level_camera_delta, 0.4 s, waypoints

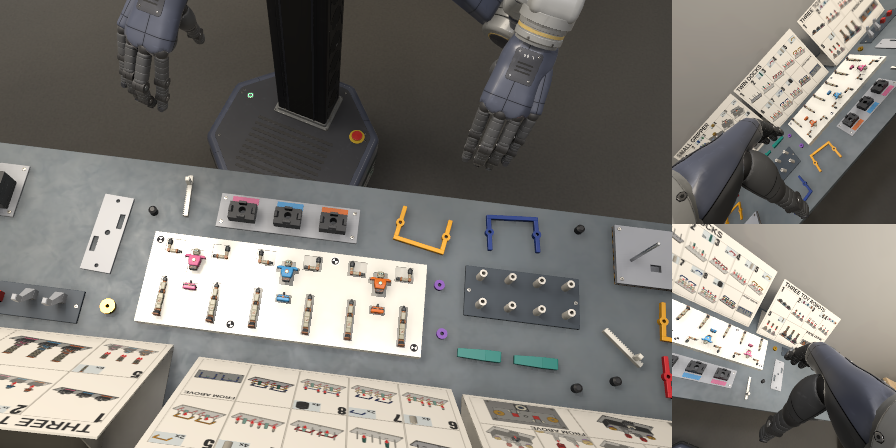R -200 692 490, 0 100 0, -39 0 -92, 96, tips 15 -12 123, 21 106 124, 4 106 125, -13 107 122, -28 104 102. L 228 724 431, 0 100 0, 39 0 92, 96, tips 15 12 123, 21 -106 124, 4 -106 125, -13 -107 122, -28 -104 102. Base. Camera 1006, 2 93 36, 100 -2 0

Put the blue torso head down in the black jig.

R497502495500500500500 L498501495500500500500 B571494543
